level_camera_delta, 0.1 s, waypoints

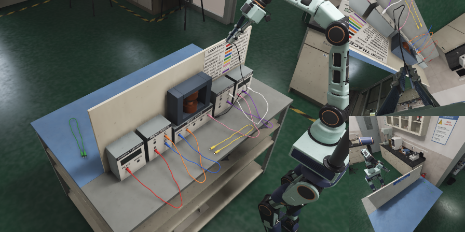R 267 720 1249, -56 81 -17, 30 0 -95, 11. Base. Camera 2096, 0 70 71, 100 0 0

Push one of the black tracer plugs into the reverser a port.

R499413500498510508494 B500500500
